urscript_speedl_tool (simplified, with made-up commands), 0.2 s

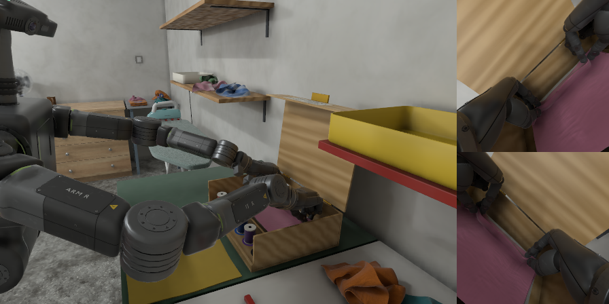R 218 440 705, 30 93 20, 74 -36 56, 0, tips 14 40 123, 25 50 126, 8 59 123, -10 43 56, -22 42 51. L 155 438 865, 36 93 7, -93 36 -11, 0, tips 17 -33 123, 24 -47 125, 5 -48 122, -10 -43 56, -22 -42 51. Base. Camera 492, 0 32 95, 100 1 0

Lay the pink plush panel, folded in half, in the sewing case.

right: speedl(in_tool([0.001, -0.009, -0.012, 0.00, 0.00, 0.00]), a=5)
right: rq_move(255)
right: set_thumb([-0.020, -0.116, 0.079])
right: set_index([0.032, 0.091, 0.042])
right: set_middle([0.002, 0.051, 0.025])
right: set_ring([0.000, -0.006, 0.011])
right: set_little([-0.002, 0.000, 0.005])
left: speedl(in_tool([0.004, 0.009, -0.011, 0.00, 0.00, 0.00]), a=5)
left: rq_move(255)
left: set_thumb([-0.017, 0.098, 0.065])
left: set_index([0.030, -0.092, 0.047])
left: set_middle([0.005, -0.074, 0.033])
left: set_ring([0.001, 0.012, 0.016])
left: set_little([0.003, 0.005, 0.015])
set_base([0.000, 0.000, 0.00])
